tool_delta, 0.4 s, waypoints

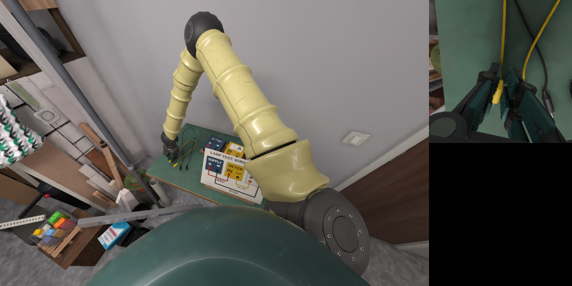R -275 771 546, -17 98 12, 81 21 -55, 12. Base. Head -34 49. Camera 815, 0 75 66, 100 0 0

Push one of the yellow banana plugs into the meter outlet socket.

R528519401501505519489 B500500500 E501500
